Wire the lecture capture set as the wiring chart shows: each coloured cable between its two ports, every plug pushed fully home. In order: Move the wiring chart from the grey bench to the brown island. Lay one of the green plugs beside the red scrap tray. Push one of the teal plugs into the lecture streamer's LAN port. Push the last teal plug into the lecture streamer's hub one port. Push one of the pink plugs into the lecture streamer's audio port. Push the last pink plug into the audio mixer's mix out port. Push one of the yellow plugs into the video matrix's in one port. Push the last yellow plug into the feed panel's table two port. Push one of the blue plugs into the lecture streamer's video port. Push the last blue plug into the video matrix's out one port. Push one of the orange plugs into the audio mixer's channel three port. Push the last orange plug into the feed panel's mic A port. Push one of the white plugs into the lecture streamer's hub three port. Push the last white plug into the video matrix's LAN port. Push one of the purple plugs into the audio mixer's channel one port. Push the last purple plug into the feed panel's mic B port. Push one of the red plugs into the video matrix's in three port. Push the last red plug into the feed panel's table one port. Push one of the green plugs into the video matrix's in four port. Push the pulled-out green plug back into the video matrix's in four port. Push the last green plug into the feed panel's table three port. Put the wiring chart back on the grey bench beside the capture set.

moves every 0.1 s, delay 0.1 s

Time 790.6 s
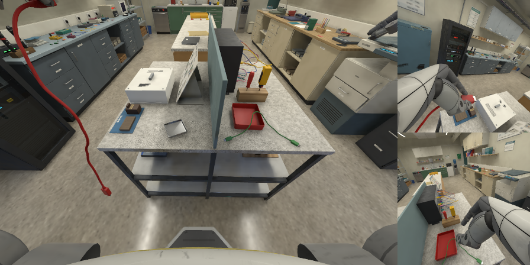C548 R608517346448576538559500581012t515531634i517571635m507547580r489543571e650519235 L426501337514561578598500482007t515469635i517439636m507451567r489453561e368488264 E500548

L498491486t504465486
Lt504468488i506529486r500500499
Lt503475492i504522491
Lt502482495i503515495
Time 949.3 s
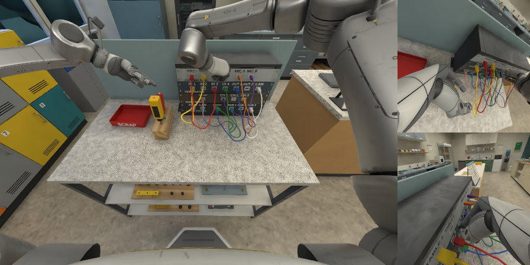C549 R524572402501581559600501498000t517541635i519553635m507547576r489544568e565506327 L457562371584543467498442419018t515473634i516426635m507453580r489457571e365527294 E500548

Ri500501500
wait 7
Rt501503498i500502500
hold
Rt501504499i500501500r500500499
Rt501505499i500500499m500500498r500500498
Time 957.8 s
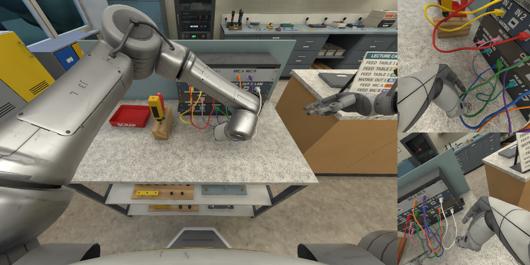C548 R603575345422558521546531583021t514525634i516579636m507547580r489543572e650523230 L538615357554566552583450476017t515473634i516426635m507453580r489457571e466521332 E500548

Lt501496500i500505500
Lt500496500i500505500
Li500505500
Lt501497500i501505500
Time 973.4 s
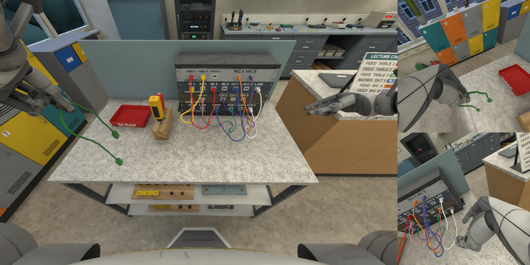C548 R603575346422558521546531583021t514525634i516579636m507547580r489543572e651523230 L419551319517595526599483499000t518455635i520444636m507452568r489453560e361502268 E500548

L501506501t502486495
L503517504501500500500t502486495
L509525505502501501500t502486495
L517528504502501501500t502486495
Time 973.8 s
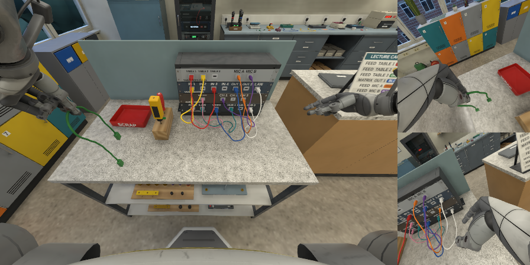C548 R603575346422558521546531583021t514525634i516579636m507547580r489543572e651523230 L420555320517595527599483498000t518455635i520444636m507452568r489453560e361503270 E500548

L527525503502500502500t502486495
L536519500502500502500t502486495e531487547
L543514499503501502500t502486495e540484551
L545512498503501501500t502486495e546486551
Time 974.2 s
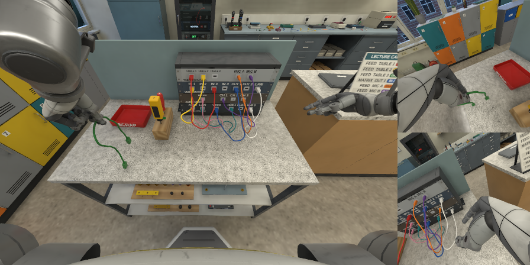C548 R603575346422559521546531583021t514525634i516579636m507547580r489543572e651523230 L433565321514594530599486497000t518455635i520444636m507452568r489453560e370500285 E500548

L544513497502501501500t502486495e552483545
L542515498502501501500t502486495e556482539
L540517498503501501500t502486495e558489538
L539520498503501501500t502486495e558498538
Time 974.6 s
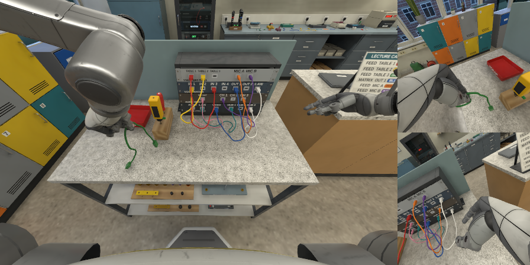C548 R603575346422558521546531583021t514525634i516579636m507547580r489543572e651523230 L451571321511593534599489496000t518455635i520444636m507452568r489453560e392492304 E500548

L538523498502501501500t502486495e558506536
L537526498502501501500t502486495e558511533
L535528498502501501500t502486495e557515529
L533529498503501501500t502486495
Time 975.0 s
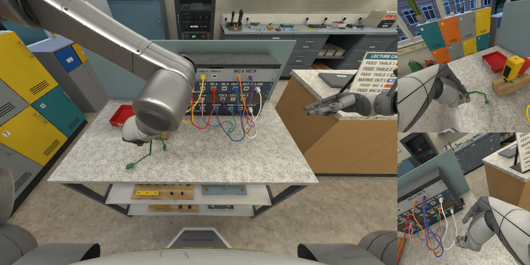C548 R603575346422558521546531583021t514525634i516579636m507547580r489543572e651523230 L467582320509592537600492494000t518455635i520444636m507452568r489453560e417494319 E500548

L532531498503501501500t502486495
L530533498503501501500t502486495
L528535498502501501500t502486495
L526536498502502501500t502486495
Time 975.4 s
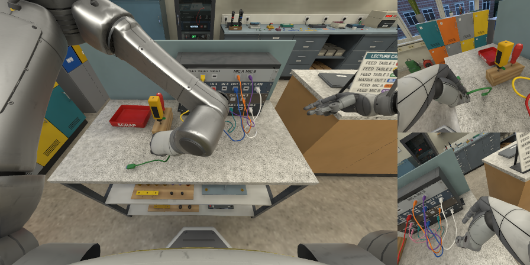C548 R603575346422558521546531583021t514525634i516579636m507547580r489543572e650523230 L482597320507591541600495493000t518455635i520444636m507452568r489453560e445506329 E500548

L524537498503502501500t502486495
L523537498503501501500t502485495
L520536498502501501500t502486495
L516534498502501501500t502486495
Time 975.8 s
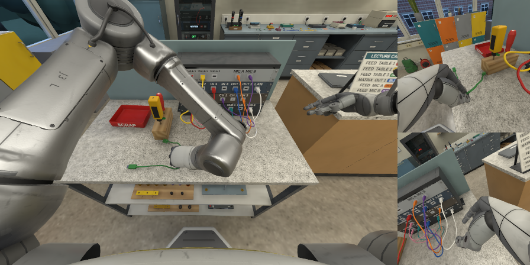C548 R603575346422558521546531583021t514525634i516579636m507547580r489543572e650523230 L492613320505590544600498492000t518455635i520444636m507452568r489453560e462520332 E500548

L512530498502501500500t502486495e526523499
L509526498502501500500t502486495e522520498
L507521499502501500500t502486495
L506519499501501500500t502486495
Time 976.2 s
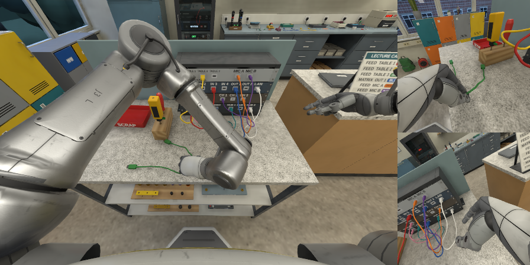C548 R603575346422558521546531583021t514525634i516579636m507547580r489543572e650523230 L496623320505588546600500491000t518455635i520444636m507452568r489453560e470527332 E500548

L503513499501501500500t502486495
Lt502486495
L499500499t502486495
Lt502486495
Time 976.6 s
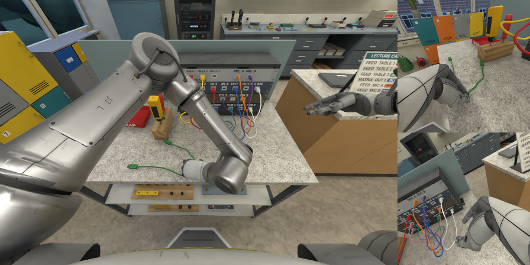C548 R603575346422558521546531583021t514525634i516579636m507547580r489543572e650523230 L498628320505588547599500490000t518455635i520444636m507452568r489453560e474532331 E500548

Lt502486495
L499501499t502486495
L499505499t502486495
L499507499t501489496i500512495m500500501r500501501
L499508499t500501498i499499499m500501506r500502505
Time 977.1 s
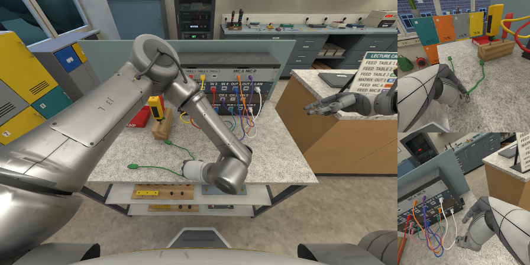C548 R603575346422558521546531583021t514525634i516579636m507547580r489543572e650523230 L498630320505588547599500490000t518455635i519444636m507452568r489453560e474533332 E500548

L499505499t498513499i498486500r500503508
L499502499t497516500i498485500m500502509r500500507
Lt498514500i498486500m500502505r500501506
Lm500501504r500501504
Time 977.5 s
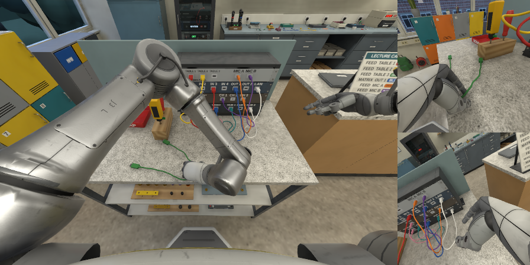C548 R603575346422558521546531583021t514525634i516579636m507547580r489543572e650523230 L498631320505588547599500490009t516468634i517432635m507454576r489455568e475534332 E500548

Lm500499502
hold
Lm500499502
Li500499500
L499490497
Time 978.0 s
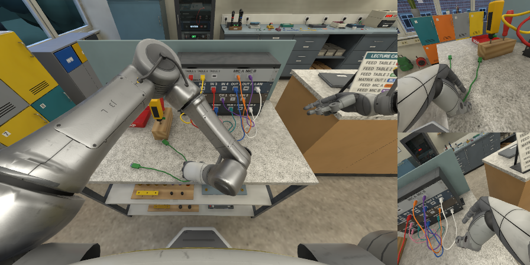C548 R603575346422558521546531583021t514525634i516579636m507547580r489543572e650523230 L498631320505588547599500490016t515472634i516427635m507453580r489457571e475534332 E500548

L499476494
L498459495
L497446499
L494439507501503499500e480439489
